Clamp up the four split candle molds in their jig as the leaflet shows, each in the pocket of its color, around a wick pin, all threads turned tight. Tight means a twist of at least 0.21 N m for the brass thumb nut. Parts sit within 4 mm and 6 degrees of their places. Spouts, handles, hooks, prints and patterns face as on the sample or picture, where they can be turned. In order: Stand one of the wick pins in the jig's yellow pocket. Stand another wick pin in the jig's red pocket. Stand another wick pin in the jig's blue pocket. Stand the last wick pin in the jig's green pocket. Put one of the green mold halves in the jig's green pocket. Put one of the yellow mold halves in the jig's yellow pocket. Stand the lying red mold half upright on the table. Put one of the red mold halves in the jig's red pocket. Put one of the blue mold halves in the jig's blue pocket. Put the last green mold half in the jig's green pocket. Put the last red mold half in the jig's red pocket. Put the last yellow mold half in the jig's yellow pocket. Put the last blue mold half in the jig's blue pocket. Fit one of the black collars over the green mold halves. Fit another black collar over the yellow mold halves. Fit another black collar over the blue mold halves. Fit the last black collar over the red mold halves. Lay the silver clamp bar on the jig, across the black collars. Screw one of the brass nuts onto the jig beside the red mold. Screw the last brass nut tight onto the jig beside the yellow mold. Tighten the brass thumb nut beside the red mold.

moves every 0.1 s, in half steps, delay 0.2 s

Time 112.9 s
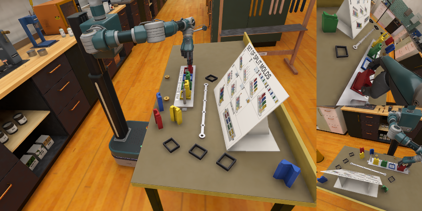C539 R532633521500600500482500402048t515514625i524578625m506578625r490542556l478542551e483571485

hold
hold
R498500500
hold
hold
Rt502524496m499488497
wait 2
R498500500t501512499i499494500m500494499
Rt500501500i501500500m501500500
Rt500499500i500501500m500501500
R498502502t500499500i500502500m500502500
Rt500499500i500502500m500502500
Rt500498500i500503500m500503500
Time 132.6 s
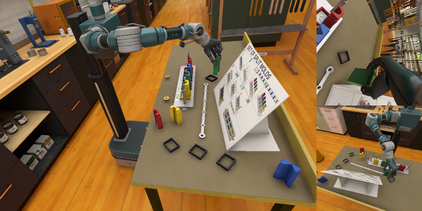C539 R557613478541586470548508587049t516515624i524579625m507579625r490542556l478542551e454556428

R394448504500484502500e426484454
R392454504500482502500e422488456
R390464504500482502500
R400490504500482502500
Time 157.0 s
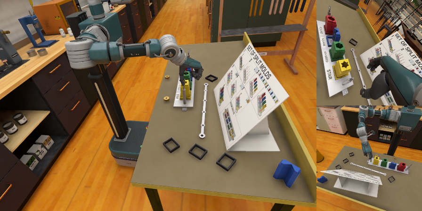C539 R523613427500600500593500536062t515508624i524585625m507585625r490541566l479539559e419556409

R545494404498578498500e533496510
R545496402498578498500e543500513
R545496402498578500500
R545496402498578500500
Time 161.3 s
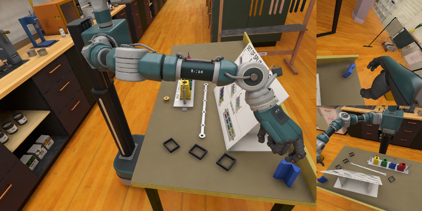C539 R567611329505600500558497419062t515508624i524585625m507585625r490541566l479539559e468558373

R546568494515494441500
R542570497514496445500
R528560498509498459500
R516544501504500476500
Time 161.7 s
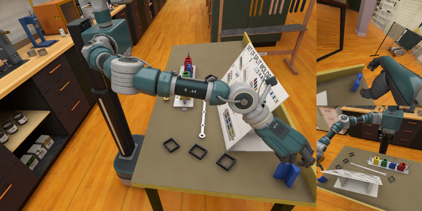C539 R577620328539591511558485420062t515508624i524585625m507585625r490541566l479539559e465569369

R504522504501500490500
hold
hold
hold
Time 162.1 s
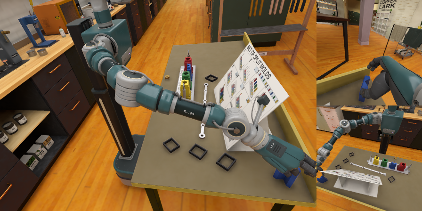C539 R582628327552584514556479420062t515508624i524585625m507585625r490541566l479539559e466575369

hold
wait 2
R497496508
R495496510
R495496508
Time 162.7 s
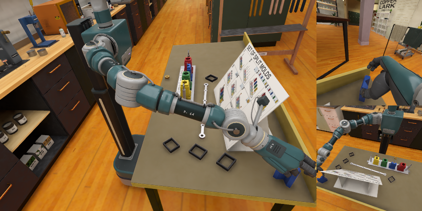C539 R581628327552584514556479420062t515508624i524585625m507585625r490541566l479539559e466575369

hold
hold
hold
R496506506
R496518506
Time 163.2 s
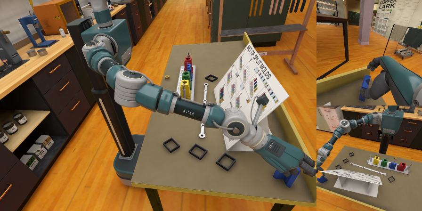C539 R581628328552584514556479420062t515508624i524585625m507585625r490541566l479539559e465575369

R496530506500498498500
R496536504e513526509
R496530502e513524509
R496522504500500500500e511518509
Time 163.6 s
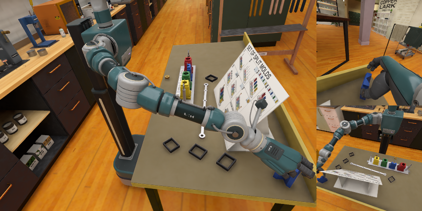C539 R581633328552584515557479420062t515508624i524585625m507585625r490541566l479539559e466578370

R496510506
hold
hold
hold
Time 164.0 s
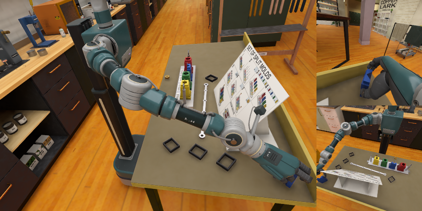C539 R582637328552584515557479420062t515508624i524585625m507585625r490541566l479539559e467580371

hold
R494498506t500503500i500497500m500497500
R494500506t500509500i500492500m500492500
Rt500503500i500499500m500499500
R496500506t501511499i499495500m500495499r500500499l500500499
Rt501519497i499491499m500492498r500500497l500500497
Rt502526495i499487498m499488497
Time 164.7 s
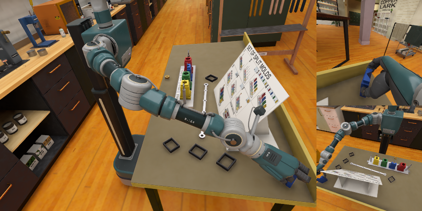C539 R581637328552584515557479420054t515512624i524582625m507581625r490541566l479539559e467580371

Rr500500497l501500497
R494496506t501526495i499485498m500486497r500500497
R494488506l501501498
R494478506r500500497l500500498
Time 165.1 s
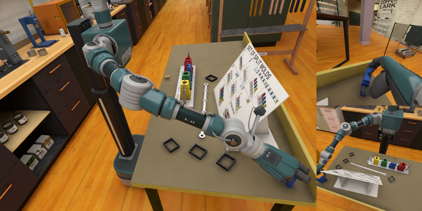C539 R582637328552584515557479420049t515516624i524581625m506580625r490541562l479540556e467580371

R496462506500500500500l500500498
R497454508t503527494i499487498m499488497r499501497l500500498
R496464506
R494484506
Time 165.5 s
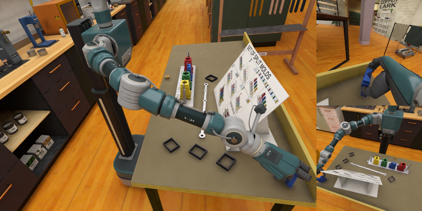C539 R582633328552584515557479420049t514515624i524579625m507579625r491541559l479540553e466577370

Rr500501498l500501499
hold
hold
R483486513500498500500
R466478525500494500500
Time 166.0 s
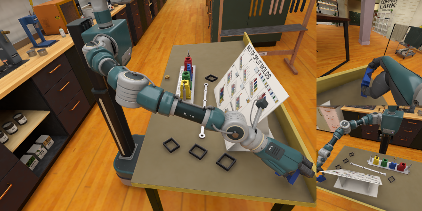C539 R581630328552584515557479420049t514515624i524579625m506579625r490542556l478541551e466576369

R443464538500488500500
R424456552500484500500e408462455
R415448563500482500500e396466458
R411446569500478500500e393474466
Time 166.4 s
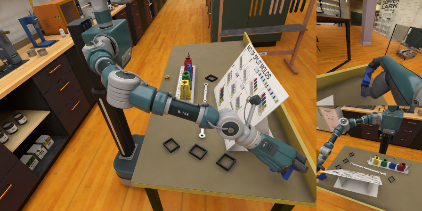C539 R574626332551584518561479424049t514515624i524579625m506579625r490542556l478541551e453569362

R415450573502476500500e398484476
R417452575502474500500
R426454580502474500500
R432456585500472500500
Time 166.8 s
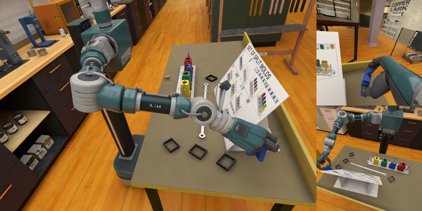C539 R555615346548584526573479434049t514515624i524579625m506579625r490542556l478541551e431565357

R441460593500468502500
R448466600500464502500
R456470606502460500500
R462472609502460500500t504527494r500501500l500501499
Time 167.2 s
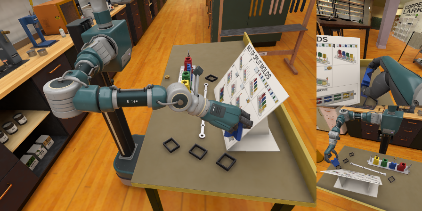C539 R544608361542584533583479448049t514515624i524579625m506579625r490542556l478541551e418567355

R467474613502458502500e490496501
R471476615502458502500e500492500
R475478616502458500500e508492499
R477480616500458500500e520492500
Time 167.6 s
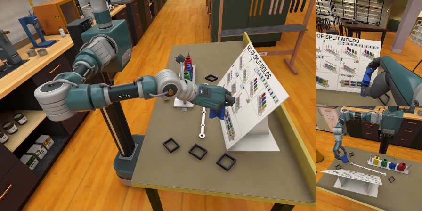C539 R535603385530584545595480475049t515515624i524579625m506579625r490543556l478542551e415567356

R479480616500458500500
R481482616502458500500
R481484618502458502500
R483484618502458502500
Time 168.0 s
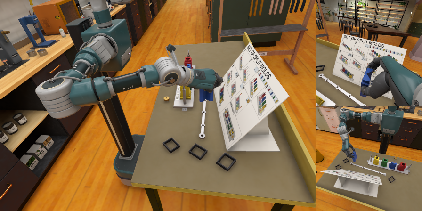C539 R531600405517584551598480499049t515515624i524579625m506579625r490543556l478542551e420565356

R483484618500456500500e561482507
R485486617502458500500e567482511
R485486619502458500500e573484514
R485488619502458502500e580490518
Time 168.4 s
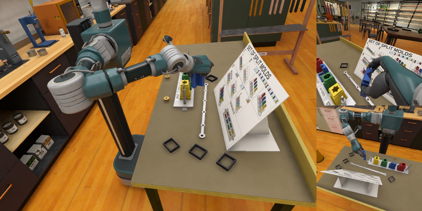C539 R527598428501584554594481528049t515515624i524579625m506579625r490543556l478542551e432562357

R485490617500456500500e586488525
R485490619500458500500
R487492619500458500500
R487494619502458500500
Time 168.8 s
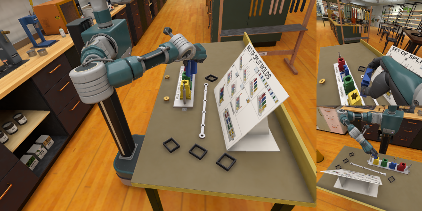C539 R523596452484584552582482555049t515515624i524579625m506579625r490543556l478542551e450559362

R487500619502456502500e603506558
R487504619500456502500
R489510615500456500500
R492516605500460500500
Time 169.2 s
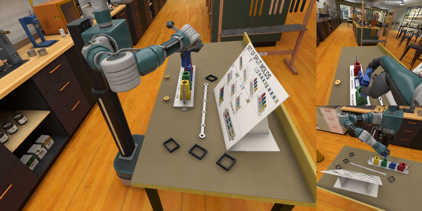C539 R520596475468584545562482577049t515515624i524579625m506579625r490543556l478542551e470559374

R495524587500466500500e571528569
R495528569500472500500e557528562
R498538548500478500500e542532549
R501544536502482500500e531534540
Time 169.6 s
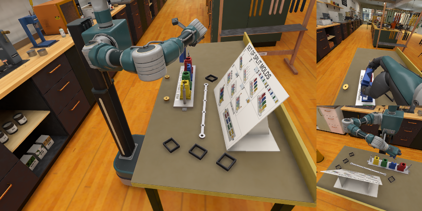C539 R518600494458584535539483590049t515515624i524579625m506579625r490543556l478542551e486565388

R504550524502486500500
R505554516500488500500
R507552508500492500500
R506550504500494500500
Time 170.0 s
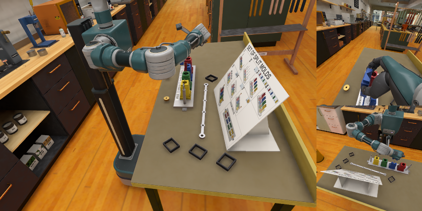C539 R519609501453583530528482594049t515515624i524579625m506579625r490543556l478542551e491572395

R504544500
R504538500498498498500e503522508
R502534500t502527494i498487498m500488498e505514510
R502534502500498500500e503516508
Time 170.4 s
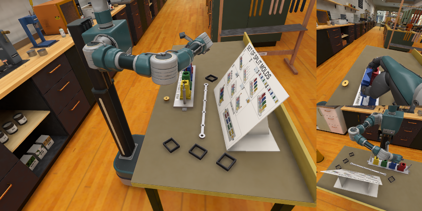C539 R520619501452583528524482595049t515515624i524579625m506579625r490543556l478542551e492578397

R500534502
R502530500
R500528500
R500528500
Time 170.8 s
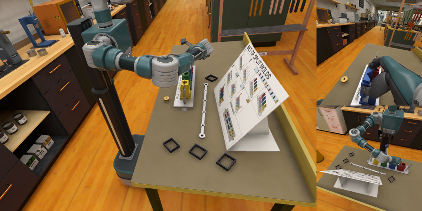C539 R521627500452583527523482596049t515515624i523579625m506579625r490543556l478542551e492582398

R500526502
R500524502
R500516502
hold
